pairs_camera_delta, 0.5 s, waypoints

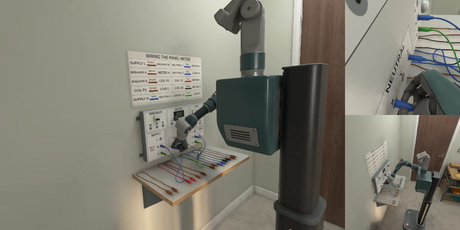R 9 219 1134, -61 70 37, 70 25 67, 1, tips 15 36 104, 18 58 108, 7 46 62, -10 44 56, -22 42 51. Base. Camera 474, -6 -99 -15

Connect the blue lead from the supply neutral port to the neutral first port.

position x=+4 y=+1 z=-1 rotation rx=+0.2 ry=-0.3 rz=+0.1 grip=-1 thumb thumb_x=+6 thumb_y=+20 thumb_z=-13 index index_x=+5 index_y=-22 index_z=-16 middle middle_x=+0 middle_y=+0 middle_z=-1 ring ring_x=+0 ring_y=+0 ring_z=+0 little little_x=+0 little_y=+0 little_z=+0 | base forward=+1 left=+0 turn_left=+0.1
